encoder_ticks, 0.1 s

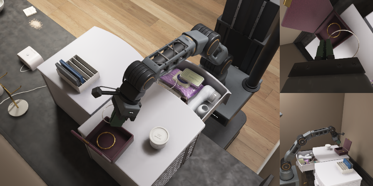R joints 2 27 53 -3 68 -149, 657 -28 430, 54 -7 -84, -47 -85 -23, 5. Torso joints 362. Camera 932 336 1287, -40 -37 -84, -68 74 -1
2068,2352,2646,2013,2824,350,5,362

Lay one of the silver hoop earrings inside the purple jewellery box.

2066,2483,2443,2027,2871,351,0,362
